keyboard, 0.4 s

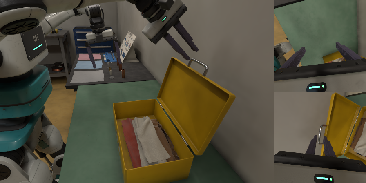R 180 124 531, 72 67 17, -65 74 -15, 26. L -157 269 838, 17 98 4, 98 -18 9, 128. Base. Camera 511, 1 46 89, 100 -3 0

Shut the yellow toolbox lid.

R> d8 f7 w2 x3
